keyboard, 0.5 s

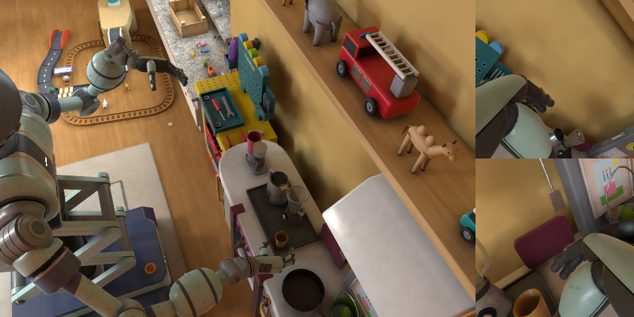R 133 1241 536, 30 57 77, 93 0 -37, 68, tips 15 6 124, 24 90 126, 6 88 125, -10 40 66. L -233 889 969, 50 25 -83, -82 -17 -55, 96, tips 15 12 123, 21 -106 124, 4 -106 125, -13 -107 122. Camera 1318, 0 80 59, 100 0 0

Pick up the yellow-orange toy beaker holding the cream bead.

R> d9 f25 w34 x7 thumb -1 -1 0 index 0 -3 0 middle 1 0 0 ring -1 0 0
